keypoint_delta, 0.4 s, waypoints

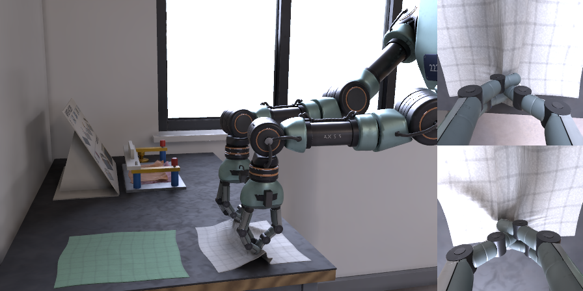R 47 393 1084, 0 100 -4, -97 -1 -23, 0, tips 0 0 139, 12 -7 142, -12 4 141. L 88 392 903, -3 100 3, 97 2 23, 0, tips 0 -1 141, 12 4 144, -12 -10 143. Base. Camera 426, 0 19 98, 100 -1 0

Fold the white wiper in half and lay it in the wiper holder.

R500491499500499501500499501t500517490i500485491m500490495 L500491501500499500500499500t500480486i500518488m500513494 B500500500
